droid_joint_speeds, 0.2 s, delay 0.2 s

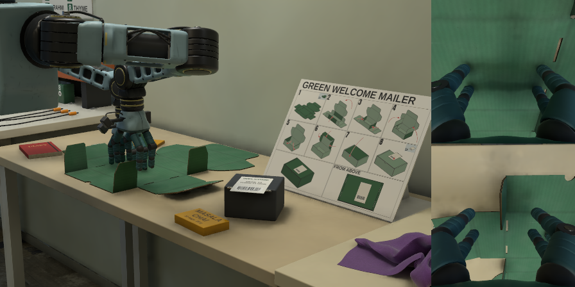R joints 85 32 -106 119 77 -76 0, 350 -64 77, 0 0 -100, 1 100 0, 79, tips 19 -48 131, 19 48 131, -19 48 131, -19 -47 131. L joints 75 32 -101 96 74 -73 -24, 445 105 21, 0 0 -100, 2 100 0, 95, tips 19 56 131, 19 -55 131, -19 -55 131, -19 55 131. Torso joints 720. Base. Camera -624 -1462 524, 65 72 -23, 74 -67 -1

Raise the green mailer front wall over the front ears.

[-0.01, 0.01, 0.00, -0.02, 0.00, 0.01, -0.02, 0.29, 0.000, 0.000, 0.000, 0.000, 0.000, 0.000, 0.000, 0.000, 0.000, 0.000, 0.000, 0.000, -0.04, -0.03, -0.01, -0.07, -0.02, 0.03, -0.03, 0.15, 0.000, 0.000, 0.000, 0.000, 0.000, 0.000, 0.000, 0.000, 0.000, 0.000, 0.000, 0.000, -0.001, 0.000, 0.000, 0.00]
